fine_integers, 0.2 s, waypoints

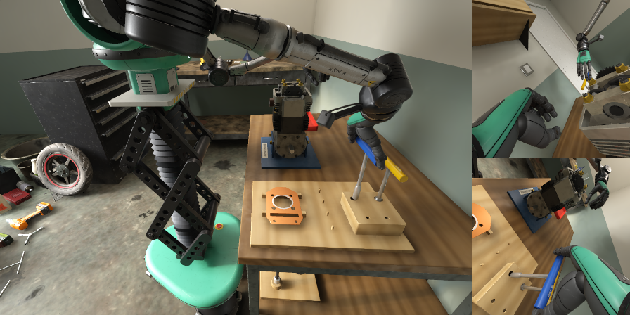R 568 -249 964, 41 1 -91, -10 99 -3, 96, tips 18 -9 121, 22 117 119, 4 120 124, -15 130 111, -33 115 94. L 534 166 1041, 32 -49 -81, -42 69 -59, 16, tips 15 -31 124, 21 -62 125, 4 -62 125, -12 -63 122, -28 -65 109. Base. Camera 313 -736 1242, -11 85 -51, 99 9 -6
56766,-24935,96427,-1406,27198,-164,9600,1758,-940,12101,2214,11702,11919,438,11996,12427,-1524,12986,11071,-3314,11540,9413,53440,16581,104067,-7647,27193,-8746,1584,1492,-3124,12438,2105,-6188,12533,388,-6228,12483,-1247,-6251,12174,-2777,-6467,10917,0,0,0

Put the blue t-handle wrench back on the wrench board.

56734,-24904,96368,-1401,27182,-192,9574,1616,653,12335,2222,11764,11851,421,10408,12843,-1514,12988,11131,-3389,11570,9376,53400,16633,104096,-7642,27188,-8751,1620,1499,-3101,12401,2103,-6207,12538,389,-6246,12491,-1249,-6244,12176,-2769,-6449,10918,10,15,1
